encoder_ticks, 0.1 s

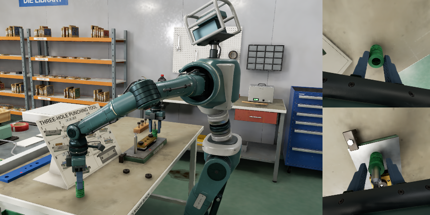R joints 75 41 -98 115 -108 77 -14, 374 -134 80, 0 3 -100, -100 0 0, 42. L joints 91 74 -123 78 -82 59 -142, 409 535 52, 0 0 -100, -59 81 0, 31. Torso joints 466. Base. Camera -210 1334 561, 34 -92 -21, -94 -35 2
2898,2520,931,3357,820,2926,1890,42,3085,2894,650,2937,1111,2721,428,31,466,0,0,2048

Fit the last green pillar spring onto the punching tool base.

2905,2522,936,3363,828,2933,1891,42,3092,2898,652,2945,1106,2729,433,0,466,0,0,2048
